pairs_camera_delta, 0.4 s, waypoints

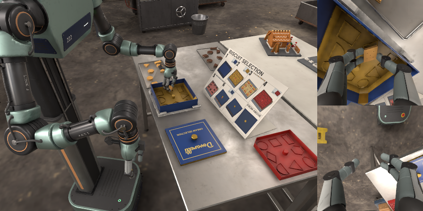R -83 208 742, 3 76 65, 18 -64 74, 50, tips 0 -34 145, 12 33 146, -12 33 146. L 72 -113 1319, 4 76 65, 64 -51 57, 26, tips 0 22 145, 12 -21 146, -12 -22 146. Base. Camera 822, -4 -76 -65

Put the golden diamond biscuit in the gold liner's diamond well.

R: position x=+0 y=+0 z=+0 grip=-1 thumb thumb_x=+0 thumb_y=+0 thumb_z=+0 index index_x=+0 index_y=+0 index_z=+0 middle middle_x=+0 middle_y=+0 middle_z=+0 | L: position x=+1 y=+14 z=+11 rotation rx=+0.0 ry=+0.3 rz=+0.4 grip=-14 thumb thumb_x=+0 thumb_y=-4 thumb_z=-1 index index_x=+0 index_y=+3 index_z=-1 middle middle_x=+0 middle_y=+4 middle_z=-1 | base forward=+0 left=+0 turn_left=+0.0
